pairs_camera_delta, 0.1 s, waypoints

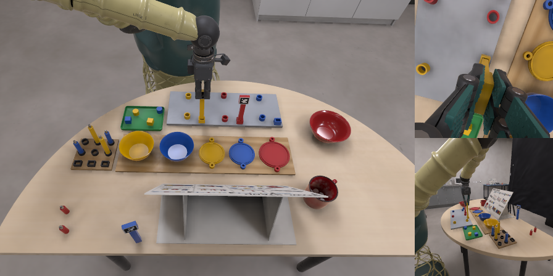R -16 -159 921, -3 58 81, 0 81 -58, 11. Camera 827, 4 -58 -81

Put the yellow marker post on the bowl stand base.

position x=+0 y=+3 z=+4 rotation rx=-0.6 ry=+0.0 rz=+0.6 grip=-11
